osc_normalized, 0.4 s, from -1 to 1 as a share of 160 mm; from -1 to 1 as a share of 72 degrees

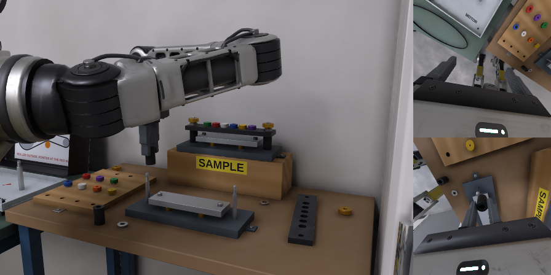R 383 -215 134, 0 -1 -100, 93 -36 1, 23. L 368 168 244, 0 0 -100, 0 -100 0, 110. Base. Camera -471 -427 347, 97 9 -21, 9 -100 0

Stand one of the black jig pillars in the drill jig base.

[-0.052, 0.034, -0.077, 0.007, 0.000, 0.012, 1.00, 0.000, 0.000, 0.000, 0.000, 0.000, 0.000, -1.00, 0.000, 0.000, 0.000]
